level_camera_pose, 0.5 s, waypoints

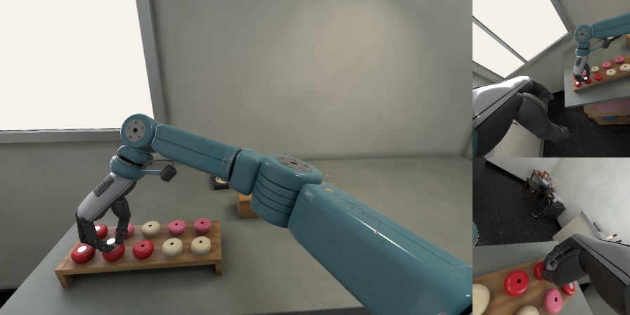R -245 333 334, 0 100 0, -76 0 -64, 7, tips 15 36 124, 24 58 125, 6 57 125. L -259 90 88, 0 100 0, 55 0 -83, 66, tips 15 -7 124, 21 -87 126, 4 -87 125. Base. Head -34 24. Camera 418, 0 41 91, 100 0 0
R439583333500600500424500436007t500500500i500500500m500500500 L435523272500600500555500417066t500500500i500500500m500500500 B500500500 E500500

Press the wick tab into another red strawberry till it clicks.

R439583333500600500424500436045t500481500i500519500m500519500 Lt499500500
